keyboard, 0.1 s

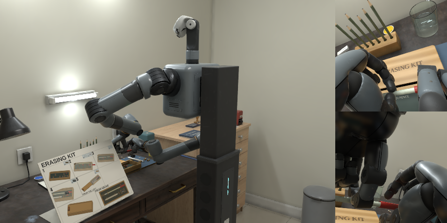R -223 585 1847, -59 71 38, -26 -62 74, 13, tips 16 26 123, 25 67 125, 6 44 75, -13 40 66. L -265 592 1806, 17 98 6, 94 -14 -31, 0, tips 17 -37 108, 24 -52 110, 6 -45 63, -14 -43 56. Base. Camera 696, 0 19 98, 100 0 0

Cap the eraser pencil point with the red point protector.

R> d3 r4 s3
